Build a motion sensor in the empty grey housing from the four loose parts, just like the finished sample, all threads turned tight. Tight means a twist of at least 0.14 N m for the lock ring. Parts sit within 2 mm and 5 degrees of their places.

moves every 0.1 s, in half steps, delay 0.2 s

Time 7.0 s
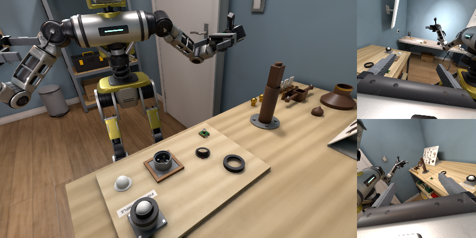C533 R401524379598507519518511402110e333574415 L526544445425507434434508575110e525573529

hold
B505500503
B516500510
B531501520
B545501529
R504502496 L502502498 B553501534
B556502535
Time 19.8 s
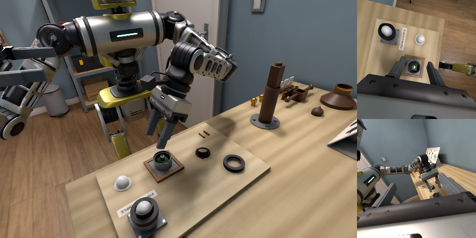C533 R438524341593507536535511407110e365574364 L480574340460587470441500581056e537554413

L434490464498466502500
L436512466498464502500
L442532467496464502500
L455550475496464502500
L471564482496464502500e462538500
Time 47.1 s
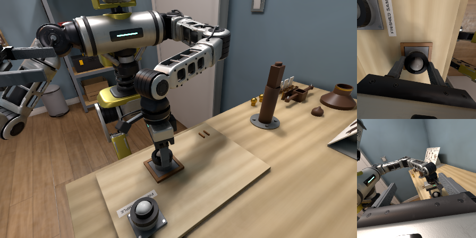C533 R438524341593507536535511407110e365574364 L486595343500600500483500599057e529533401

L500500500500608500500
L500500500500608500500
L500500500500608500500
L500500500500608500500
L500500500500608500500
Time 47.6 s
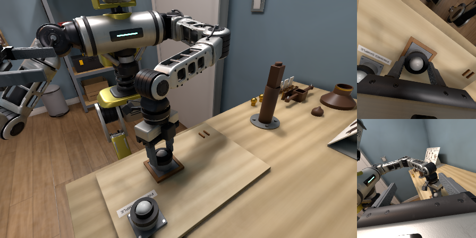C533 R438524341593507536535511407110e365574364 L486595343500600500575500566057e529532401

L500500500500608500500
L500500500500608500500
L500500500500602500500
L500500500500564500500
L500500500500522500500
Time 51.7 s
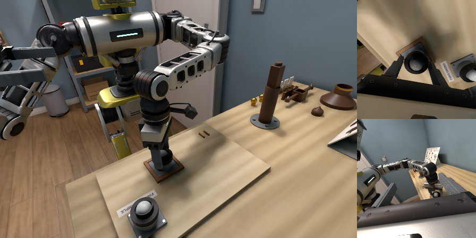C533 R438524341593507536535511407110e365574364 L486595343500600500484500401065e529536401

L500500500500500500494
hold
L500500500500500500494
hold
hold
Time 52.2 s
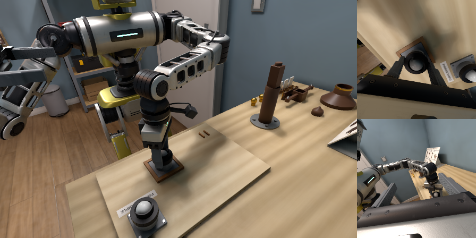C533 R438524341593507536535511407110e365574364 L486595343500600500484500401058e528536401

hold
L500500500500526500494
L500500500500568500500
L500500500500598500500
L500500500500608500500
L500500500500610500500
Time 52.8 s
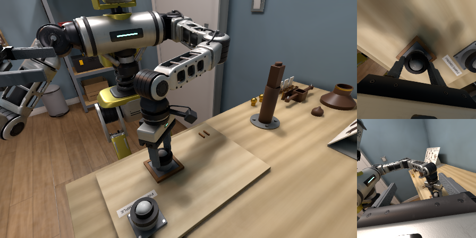C533 R438524341593507536535511407110e365574364 L486595343500600500444500417058e529536401

L500500500500610500500
L500500500500610500500
L500500500500610500500
L500500500500610500500
L500500500500610500500
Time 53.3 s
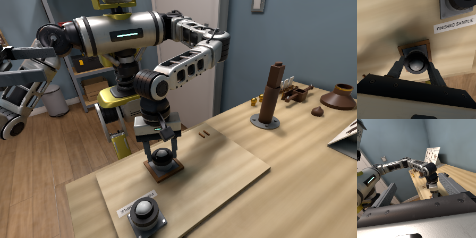C533 R438524341593507536535511407110e365574364 L486595343500600500400500506058e529534401

L500500500500610500500
L500500500500608500500
L500500500500608500500
L500500500500610500500
L500500500500610500500
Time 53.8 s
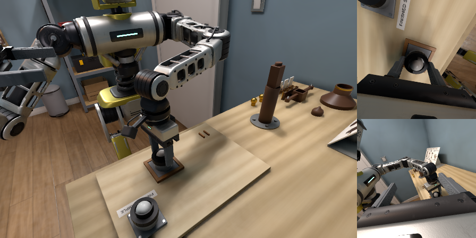C533 R438524341593507536535511407110e365574364 L486595343500600500453500588058e529533401

L500500500500610500500
L500500500500610500500
L500500500500610500500
L500500500500610500500
L500500500500610500500
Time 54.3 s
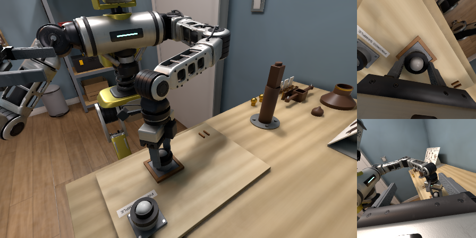C533 R438524341593507536535511407110e365574364 L486595343500600500552500585058e529533401

L500500500500610500500
L500500500500608500500
L500500500500608500500
L500500500500610500500
L500500500500586500500
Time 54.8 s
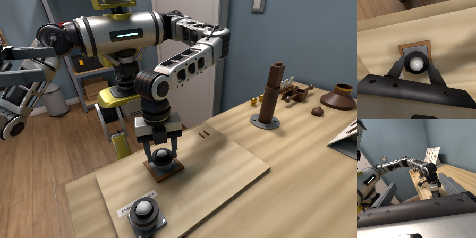C533 R438524341593507536535511407110e365574364 L486595343500600500600500500058e529532401

L500500500500542500500
hold
hold
L500500500500500500510
L500500500500500500508
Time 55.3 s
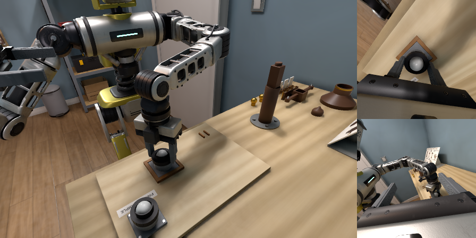C533 R438524341593507536535511407110e365574364 L486595343500600500592500461058e529532401

hold
hold
L500500500500492500500
L500500500500454500500
L500500500500414500500
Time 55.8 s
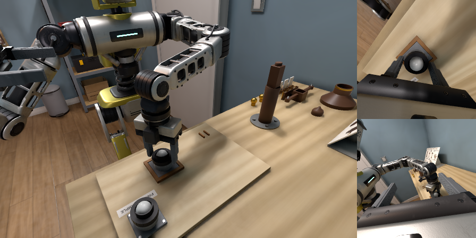C533 R438524341593507536535511407110e365574364 L486595343500600500593500463066e529532401

L500500500500396500500
L500500500500392500500
L500500500500390500500
L500500500500390500500
L500500500500392500500
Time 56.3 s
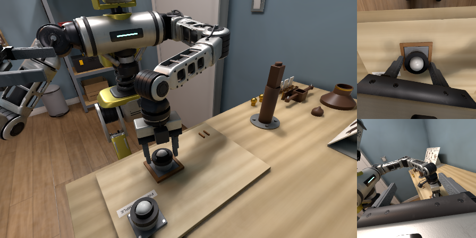C533 R438524341593507536535511407110e365574364 L486595343500600500585500552066e529532401

L500500500500392500500
L500500500500392500500
L500500500500392500500
L500502500500392500500
L500502500500392500500
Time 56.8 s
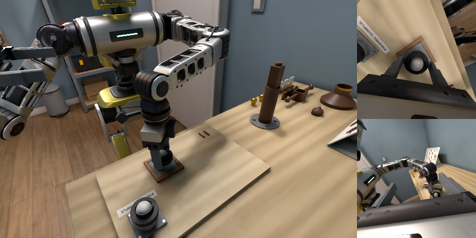C533 R438524341593507536535511407110e365574364 L486595343500600500500500600066e529533401

L500500500498392500500
L500498500498390500500
L500500500500390500500
L500500500500392500500
L500500500500392500500
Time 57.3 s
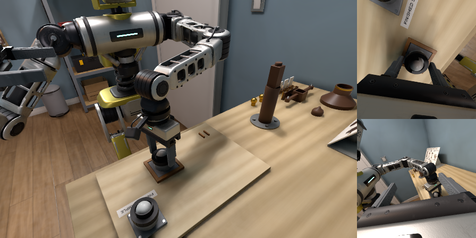C533 R438524341593507536535511407110e365574364 L486596343500600500415500552066e529534401

L500500500500392500500
L500500500500392500500
L500500500500392500500
L500500500500392500500
L500500500500392500500
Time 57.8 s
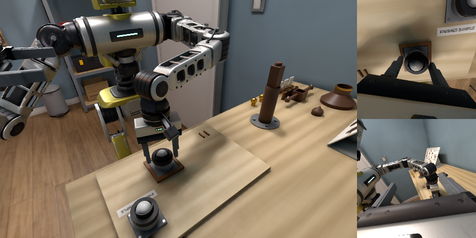C533 R438524341593507536535511407110e365574364 L486596343501600500411500455066e529535401

L500500500500392500500
L500500500500398500500
L500500500500430500500
L500500500500466500500
hold
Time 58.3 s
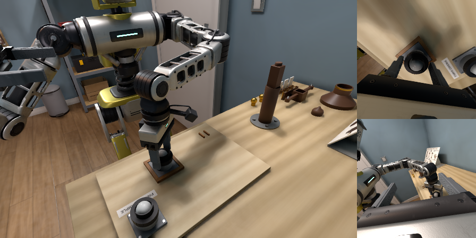C533 R438524341593507536535511407110e365574364 L486596343500600500480500402066e528536401

hold
L500500500500500500494
hold
hold
L500500500500500500494
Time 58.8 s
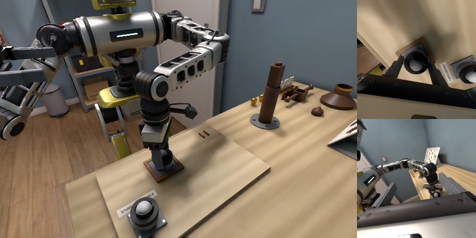C533 R438524341593507536535511407110e365574364 L486596343500600500485500401060e528536401

hold
L500500500500500500494
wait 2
L500500500500508500500
L500500500500546500500
L500500500500588500500
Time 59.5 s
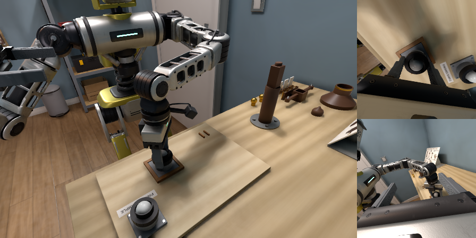C533 R438524341593507536535511407110e365574364 L486596343501600500483500401058e528536401

L500500500500606500500
L500500500500608500500
L500500500500610500500
L500500500500610500500
L500500500500610500500
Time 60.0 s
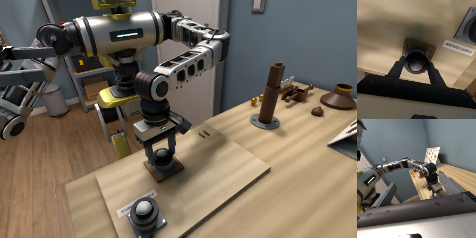C533 R438524341593507536535511407110e365574364 L486596343500600500411500455058e529535401

L500500500500610500500
L500500500500608500500
L500500500500608500500
L500500500500610500500
L500500500500610500500
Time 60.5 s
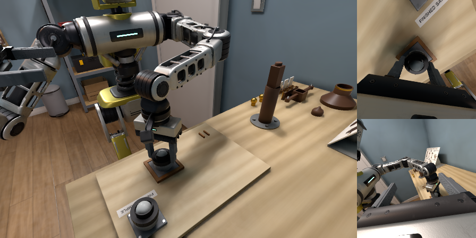C533 R438524341593507536535511407110e365574364 L486596343500600500415500553058e529534401

L500500500500610500500
L500500500500610500500
L500500500500610500500
L500500500500610500500
L500500500500610500500
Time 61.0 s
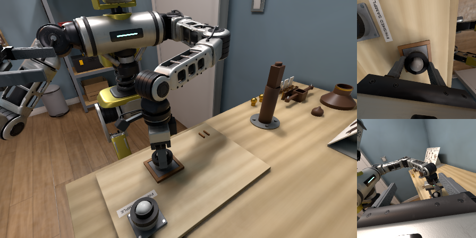C533 R438524341593507536535511407110e365574364 L486596343499600500502500600058e529533401

L500500500500610500500
L500500500500610500500
L500500500500608500500
L500500500500608500500
L500500500500610500500
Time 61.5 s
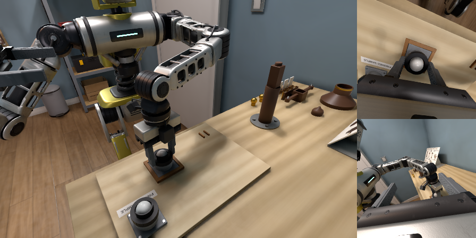C533 R438524341593507536535511407110e365574364 L486596343500600501587500550058e529532401

L500500500500610500500
L500500500500602500500
L500500500500564500500
L500500500500524500500
hold
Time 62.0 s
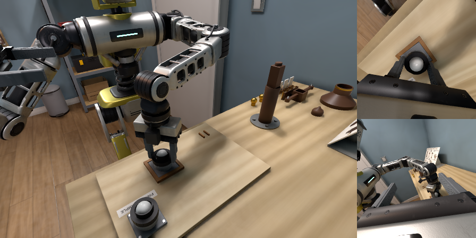C533 R438524341593507536535511407110e365574364 L486596343500600501593500464058e528532401

hold
L500500500500500500510
L500500500500500500508
hold
hold
